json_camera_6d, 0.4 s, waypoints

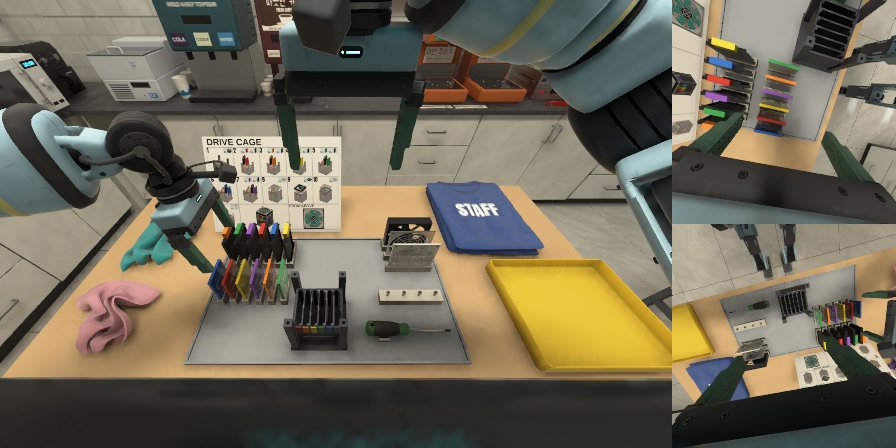R 12 -80 278, 0 69 72, -100 0 0, 110. L -236 36 464, 16 72 68, 2 68 -73, 110. Base. Head 0 46. Camera 588, 0 -69 -72
{"right": {"position": [0.012, -0.080, 0.278], "rotation": [-0.002, 0.723, -0.691, -1.000, -0.003, -0.001], "gripper": 0.110}, "left": {"position": [-0.236, 0.036, 0.464], "rotation": [0.987, -0.130, -0.090, 0.023, 0.681, -0.731], "gripper": 0.110}, "base": [0.000, 0.000, 0.000], "head": [0.002, 0.803]}

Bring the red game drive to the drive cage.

{"right": {"position": [0.012, -0.079, 0.279], "rotation": [-0.002, 0.722, -0.692, -1.000, -0.003, 0.000], "gripper": 0.110}, "left": {"position": [-0.260, 0.031, 0.474], "rotation": [1.000, 0.014, -0.002, -0.011, 0.716, -0.698], "gripper": 0.110}, "base": [0.000, 0.000, 0.000], "head": [0.004, 0.803]}
